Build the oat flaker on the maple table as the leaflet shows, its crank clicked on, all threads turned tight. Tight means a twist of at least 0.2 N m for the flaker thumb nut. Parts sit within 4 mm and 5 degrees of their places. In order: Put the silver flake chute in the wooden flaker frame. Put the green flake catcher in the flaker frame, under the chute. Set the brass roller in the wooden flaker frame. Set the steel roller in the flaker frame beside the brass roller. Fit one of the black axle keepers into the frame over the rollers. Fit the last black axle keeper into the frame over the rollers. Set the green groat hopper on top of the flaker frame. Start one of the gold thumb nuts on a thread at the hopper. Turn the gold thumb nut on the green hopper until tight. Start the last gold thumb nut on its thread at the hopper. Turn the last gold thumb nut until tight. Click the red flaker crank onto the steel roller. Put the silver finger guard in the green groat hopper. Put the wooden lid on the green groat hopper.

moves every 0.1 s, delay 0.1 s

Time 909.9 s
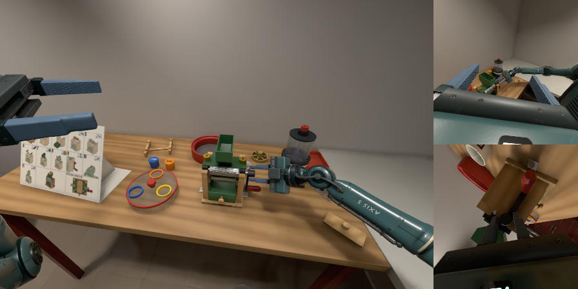C534 R526603356425541552490570429036e608581263 L453521307590507543542512410110e397592279

R501500499
R508496494
R514490490
R515482490
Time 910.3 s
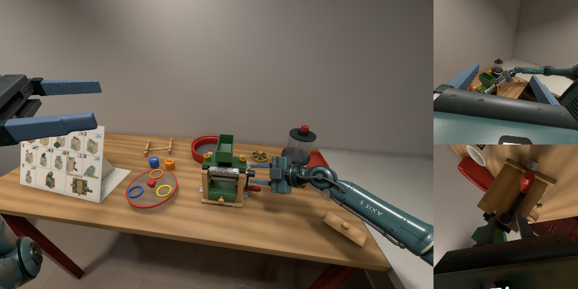C534 R528602354425541552490570429042e609581262 L453521307590507543542512410110e398592279

R512474493500499499500
R512471497503496495500
R516475499506492491500
R525494500509488485500
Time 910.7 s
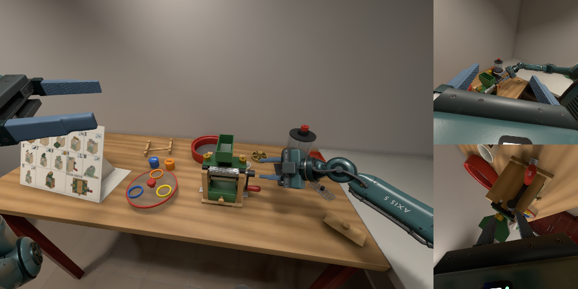C534 R534592351425543551494572431042e615575259 L453521307590507543542512410110e398592279

R534513501512485480500
R538522502513483477500
R540523503513483477500
R540522504514483477500
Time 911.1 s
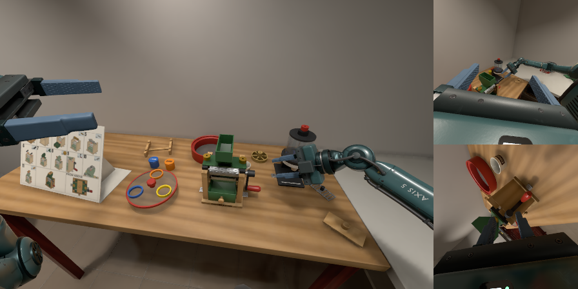C534 R546594352428554544524579443042e616571259 L453521307590507543542512410110e398592279

R543522505514482477500
R544521506514482477500
R544520507514483477500
R544519508514483476500
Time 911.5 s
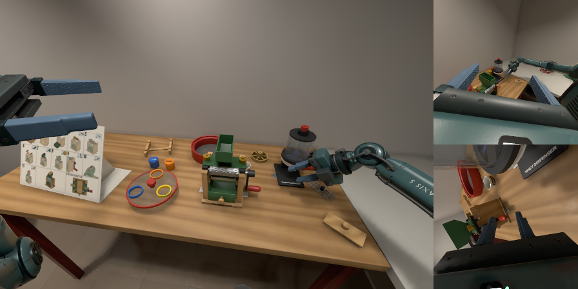C534 R567605354441570539567570475042e617570259 L453521307590507543542512410110e398592279

R545519509514483476500
R546517511514483476500
R546515512513483477500
R546514513514483477500
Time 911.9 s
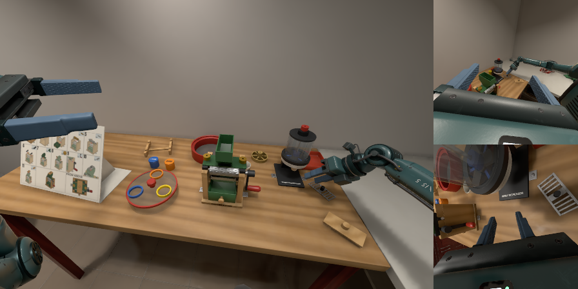C534 R587613358458580543590543508042e617568260 L453521307590507543542512410110e398592279

R543514513513483478500
R537518511511486480500
R527522509509490485500
R514522504505494492500
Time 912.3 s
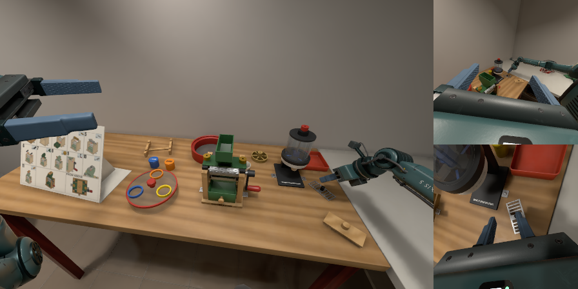C534 R605620364473582550593508536042e616569261 L453521307590507543542512410110e398592279

R504517501
R500510500
R500505500
hold
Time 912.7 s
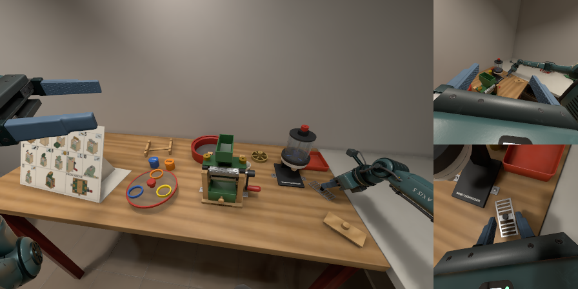C534 R609627365476582552591500541042e614571262 L453521307590507543542512410110e398592279

hold
hold
R497505501
R496511503501499499500
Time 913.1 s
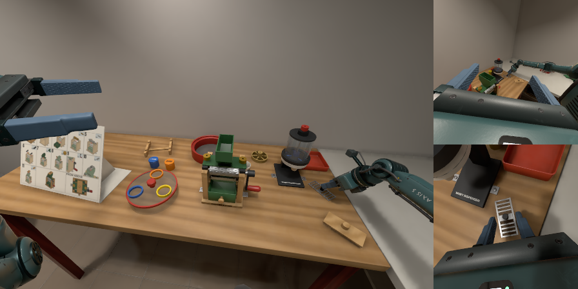C534 R609628365476582552591500541042e614572262 L453521307590507543542512410110e398592279

R496514503
R497514503501500499500
R498513503
R499511502
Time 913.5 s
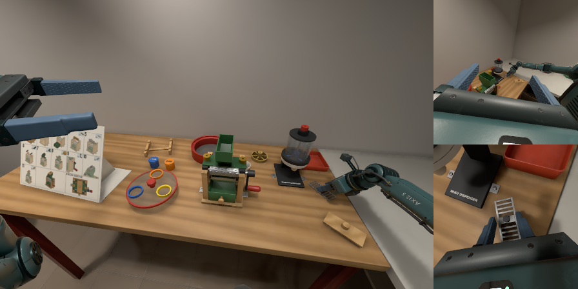C534 R607634367477581553591498542042e612574264 L453521307590507543542512410110e398592279

hold
R500503500
R500503500500500500460
R500503500500500500460
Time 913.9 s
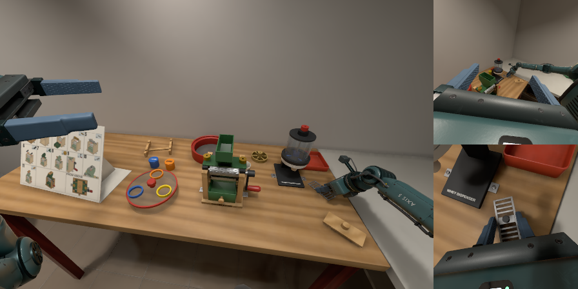C534 R607636367477581554591498542042e611575265 L453521307590507543542512410110e398592280

R500503500500500500462
hold
R500503499
hold
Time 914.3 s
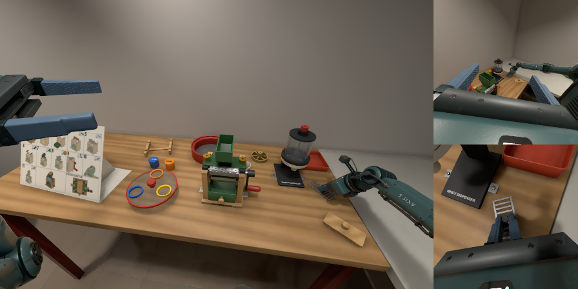C534 R607635368477581554591498541013e611575265 L453521307590507543542512410110e398592279

hold
hold
R500492499
R500481499
R501466498
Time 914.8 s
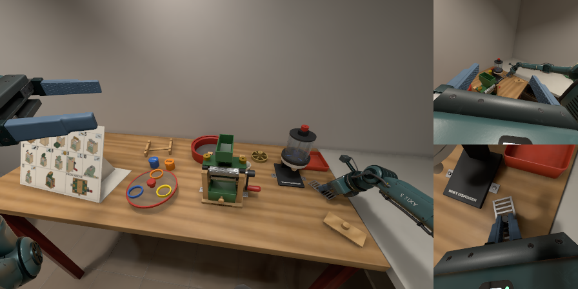C534 R607633367477581554591498542012e611575264 L453521307590507543542512410110e398592279

R502458495
R502452496
R501448498
R499445500
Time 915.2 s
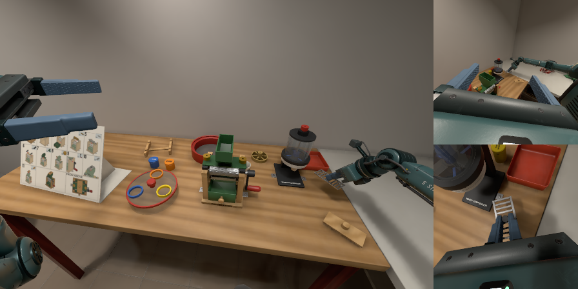C534 R608614366477581554591498542012e617568261 L453521307590507543542512410110e397592279

R499445500
R500446500
R499446501
R498446501500500501500
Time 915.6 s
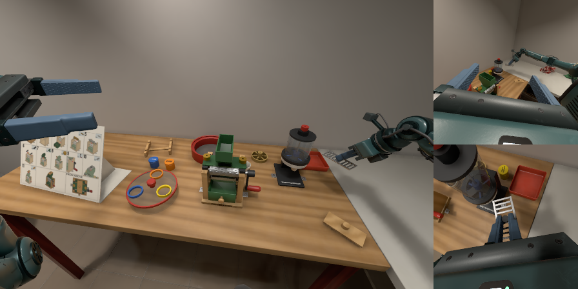C534 R608590365477581554591498542012e620559261 L453521307590507543542512410110e398592279

R496445501
R489448501500501500500
R481451501499503500500
R470459501499505500500
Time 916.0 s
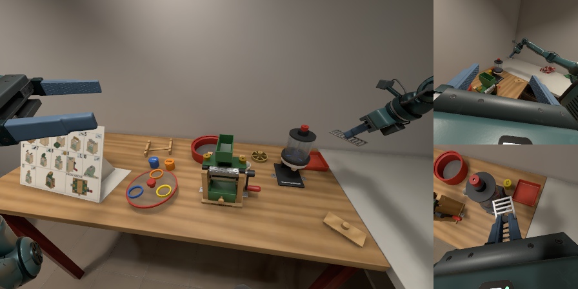C534 R604566365478581554592498540012e619550265 L453521307590507543542512410110e397592279

R460468501500506500500
R452480500500508500500
R449489500500508501500
R447496501500508501500
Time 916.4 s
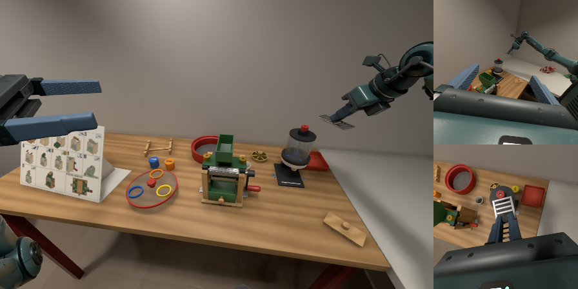C534 R589554365483581556595498532012e615544270 L453521307590507543542512410110e398592279

R447500500500509500500
R448502500500509500500
R448502500500509500500e478493521
R448503499500508500500
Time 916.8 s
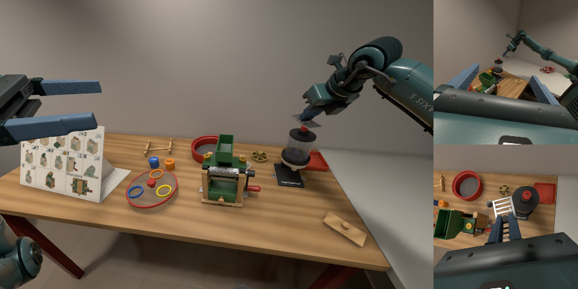C534 R565554365490581558598499519012e608543278 L453521307590507543542512410110e398592279

R447503499500508500500
R447504499499509501500
R446505499500509501500
R447506499500509500500
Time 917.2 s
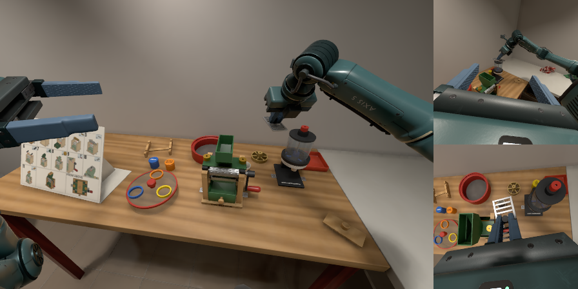C534 R542556365497581558600499506012e596541288 L453521307590507543542512410110e398592279

R448506498500509500500
R447506498500509500500
R449506498500508500500
R456510498500507500500
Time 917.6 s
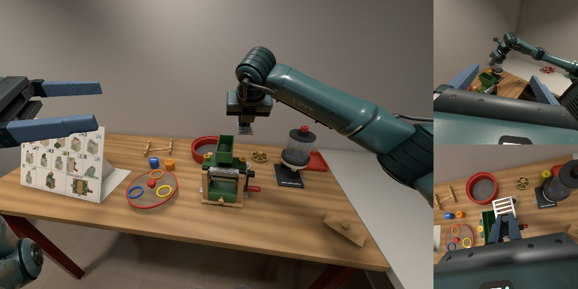C534 R515559364506582558600500490012e577539296 L453521307590507543542512410110e398592279

R466515498501505500500
R481518499501503500500
R494517500
R500511500
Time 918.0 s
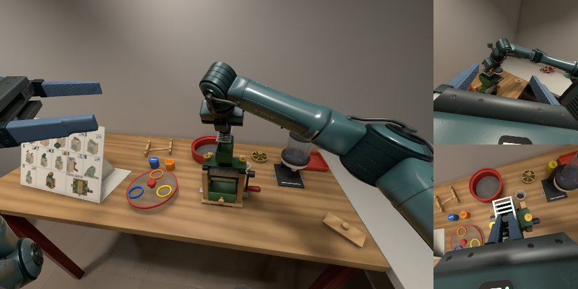C534 R503565363510581558599500483012e563540299 L453521307590507543542512410110e398592279

R501505500
hold
hold
hold
hold
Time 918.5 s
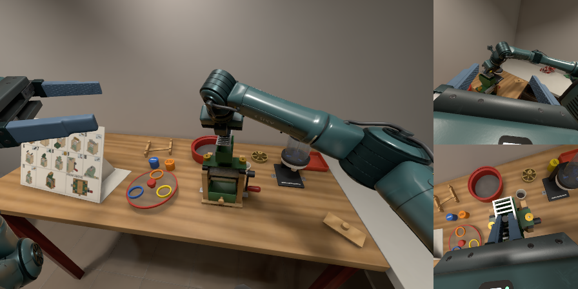C534 R503568364510581558599500483012e563542299 L453521307590507543542512410110e398592279

hold
R500501500498500505500
R501503499496500510500
R502505499496499511500
R501506499496499510500
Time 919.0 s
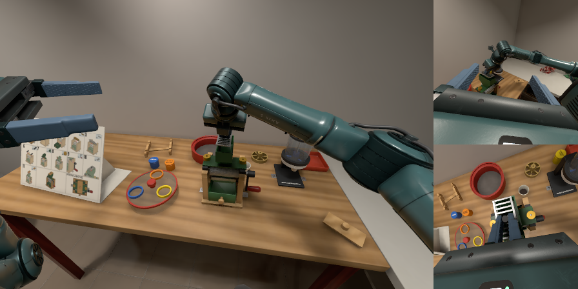C534 R503569363502584555598509484012e565543299 L453521307590507543542512410110e398592279

R500508500498500506500
R500508500499500502500
R500507500
R501503500
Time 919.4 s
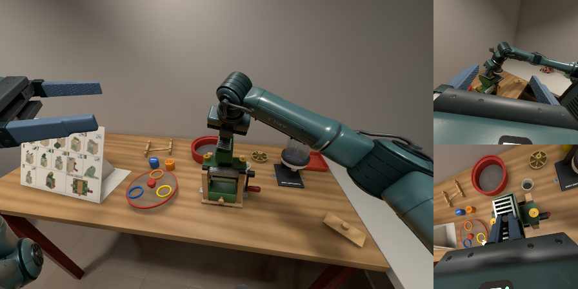C534 R503572363495585552597516484012e568547298 L453521307590507543542512410110e398592279

R503501502
R504500503501500499500
R502502502503500494500
R500504500504499489500
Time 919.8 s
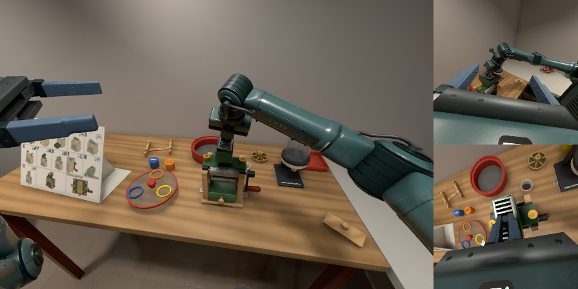C534 R504573364496585553598514484012e569547298 L453521307590507543542512410110e398592279

R499505499504499489500
R499505499503500492500
R499503499
hold
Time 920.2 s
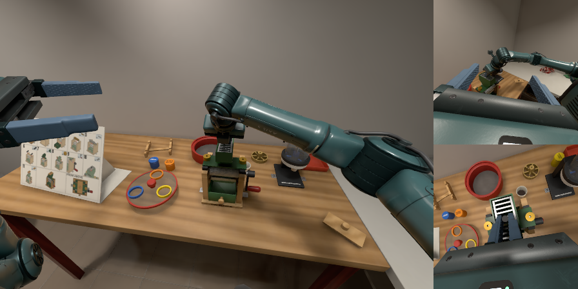C534 R504575364508582557599501485012e565546298 L453521307590507543542512410110e398592279

hold
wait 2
R499500500500500499500
hold
R500500500
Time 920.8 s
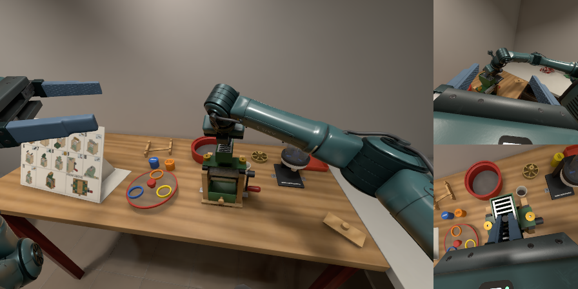C534 R504575364508582557599501485012e565546299 L453521307590507543542512410110e398592279

hold
hold
R500506499
R500512499
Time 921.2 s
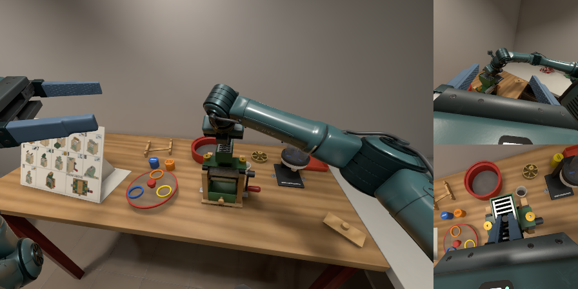C534 R504575364509582557599500485012e565546299 L453521307590507543542512410110e398592279

R500514500
R500512500
R499509500
R499507500
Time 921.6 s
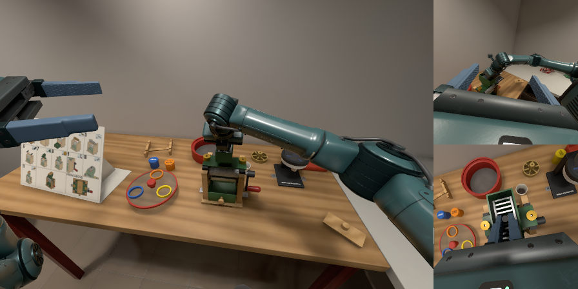C534 R504581363509582557599500485012e565549298 L453521307590507543542512410110e398592279

R500504500
hold
hold
R500503500499500500510
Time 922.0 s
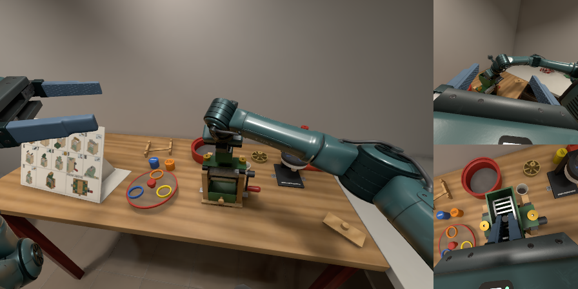C534 R503582364508581558599501485012e565550298 L453521307590507543542512410110e398592279

R500503500499500500506
hold
hold
R499496500
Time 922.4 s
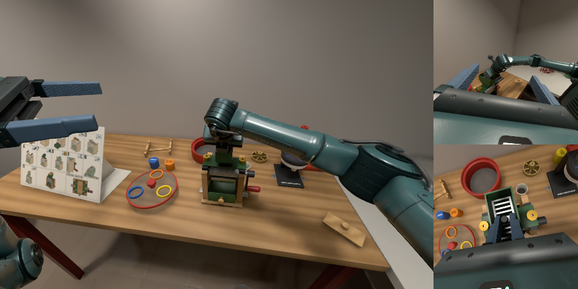C534 R504582364508581558599501485018e566550298 L453521307590507543542512410110e398592279

R499485500
R498472500
R498466499
R503465500499499500500
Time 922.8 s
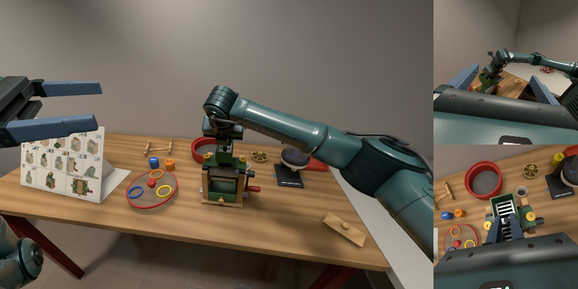C534 R503574363508581557599501485018e565546299 L453521307590507543542512410110e398592279

R509462502498497500500
R521476503496493499532
R534504503494488498500
R543525504493485497500
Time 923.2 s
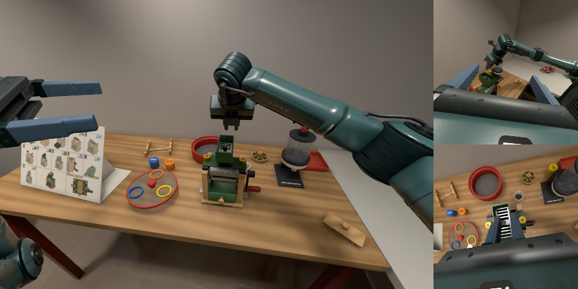C534 R510562364505584554600499493024e568539298 L453521307590507543542512410110e398592279

R546531503493485497500
R544530499493485498500
R544530496494485499500
R544530494495486500500
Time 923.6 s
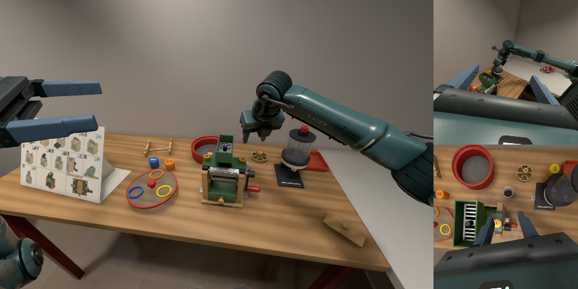C534 R530575365497589545598495517050e585546293 L453521307590507543542512410110e398592279

R545530492495486501500
R544529489495486502500
R543529485496487502500
R542527483498488502500
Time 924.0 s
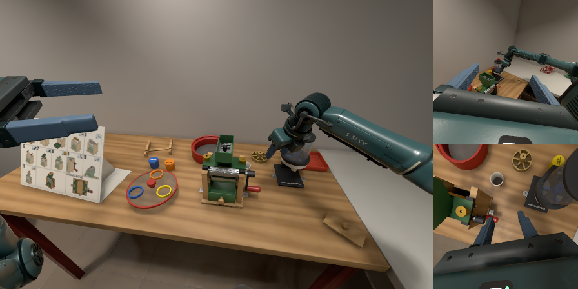C534 R549589361487592537593499538050e600553283 L453521307590507543542512410110e398592279

R543526480499488503500
R542524478500489504500
R541524476501490504500
R540523475502492504500
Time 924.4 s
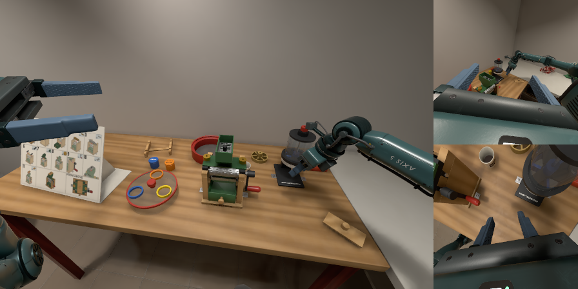C534 R566599353477592533586502552050e614559269 L453521307590507543542512410110e398592279

R541522472503493504500
R539519471504493504500
R540518469505494503500
R538517468505496502500
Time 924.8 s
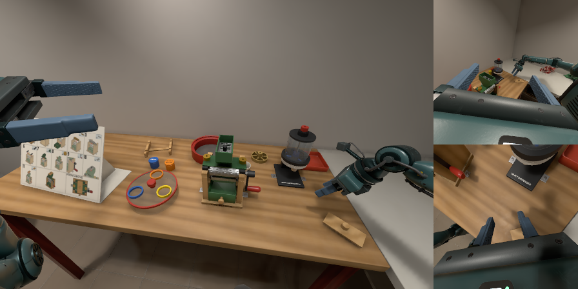C534 R586609339467588535578505563050e625561250 L453521307590507543542512410110e398592279

R538516467506497502500
R534517470506497502500
R529522475506498502500
R519524483504499501500
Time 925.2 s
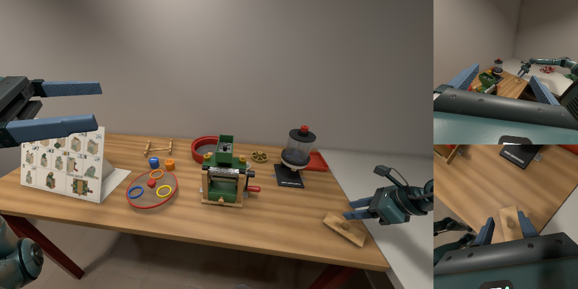C534 R602617326462583541575501566050e631557231 L453521307590507543542512410110e398592279

R509522492
R501515498
R500509500
hold
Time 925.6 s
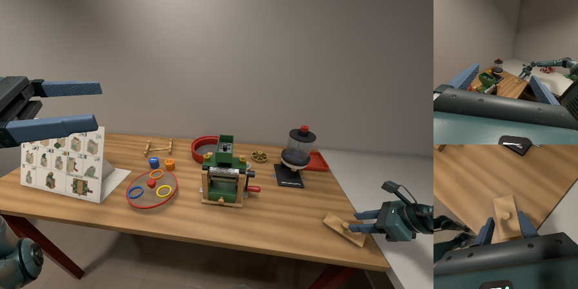C534 R605625322461582543574500567050e631556227 L453521307590507543542512410110e398592279

hold
hold
hold
R496508502500499500500
R493517504500498500500
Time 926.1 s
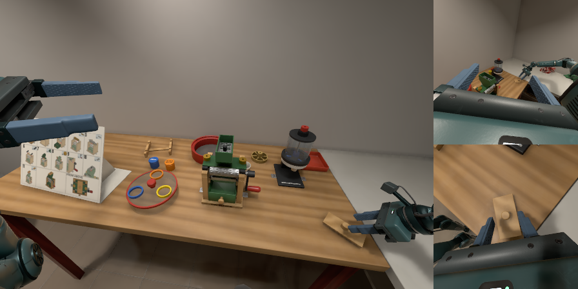C534 R605626322462582542574500567050e631557227 L453521307590507543542512410110e398592279

R494519505
R496516504
R498509501
R500503500
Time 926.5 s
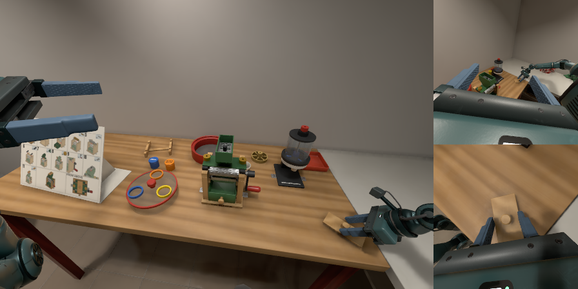C534 R602634324461582542573501568050e630561231 L453521307590507543542512410110e398592279

hold
hold
R500500500501500500460
R500500500501500500460
R500500500500500500460
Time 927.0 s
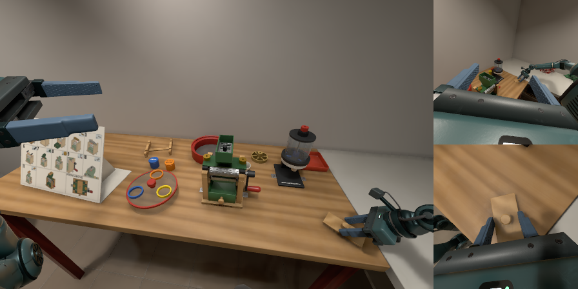C534 R603634324461582542573500568047e630562231 L453521307590507543542512410110e398592279

R500500500500500500462
hold
hold
hold
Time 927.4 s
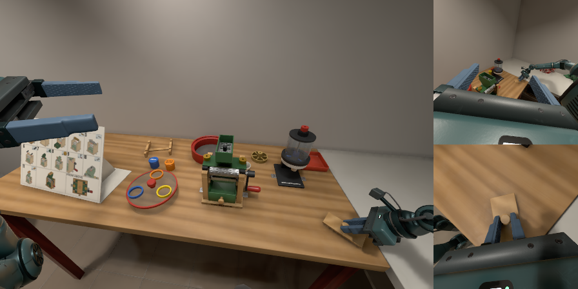C534 R603634324461582543573500568021e630562231 L453521307590507543542512410110e398592279

hold
R500490500
R500478500
R501467499
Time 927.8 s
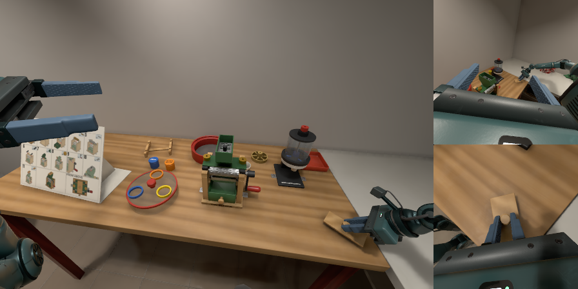C534 R603631324461582543573500568020e630561230 L453521307590507543542512410110e398592279

R500460498499500500500
R490458504498502501500
R478458511497503502500
R470459516497503502500
